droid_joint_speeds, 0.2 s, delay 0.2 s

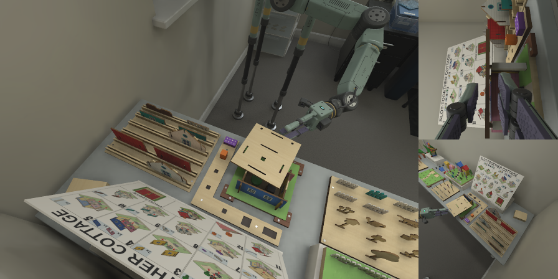R joints -84 88 108 91 154 -33 34, 838 203 81, 81 -58 -1, -1 0 -100, 24. Torso joints 607. Base. Camera 1302 142 621, -50 -24 -83, -43 90 -1

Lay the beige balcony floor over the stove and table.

[0.23, 0.00, 0.09, -0.13, -0.38, 0.03, 0.36, 0.80, 0.027, 0.000, 0.000, 0.00]
